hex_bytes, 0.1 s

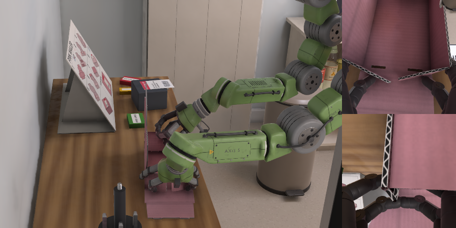R -13 812 1467, -79 61 -4, 9 6 -99, 8, tips 19 -13 132, 18 10 128, -18 7 127, -18 -3 127. L 28 838 1257, -8 78 62, 99 1 11, 126, tips 18 75 146, 18 -80 144, -18 -47 147, -18 47 146. Base. Camera 866, 1 45 90, 100 -3 0

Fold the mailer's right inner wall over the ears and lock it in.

81D80B8137B07F47DFFFF80080080080080E8118008008008007F480980080080080080080002B8007E38138008008008007E27F2800800800800800800
